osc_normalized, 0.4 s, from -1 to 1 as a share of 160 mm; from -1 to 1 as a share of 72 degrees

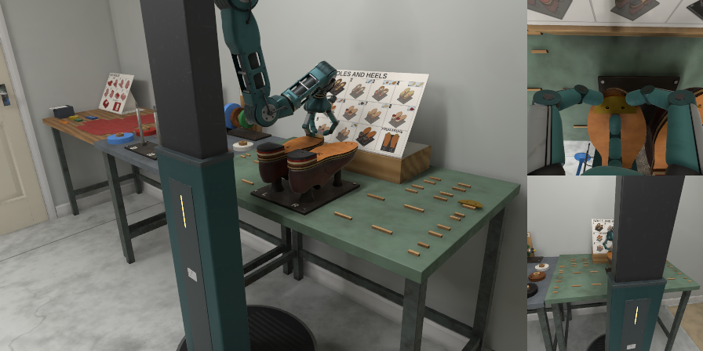R 417 -5 151, 0 0 -100, -50 -86 0, 37, tips 0 -27 136, 22 13 136, -23 13 136. Base. Camera -704 -931 553, 63 69 -35, 72 -69 -6

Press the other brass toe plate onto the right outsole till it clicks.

[0.003, -0.007, 0.030, -0.001, -0.004, 0.000, 0.35, 0.000, -0.007, 0.000, 0.009, 0.006, 0.000, -0.010, 0.003, 0.000, 0.000, 0.000, 0.000]
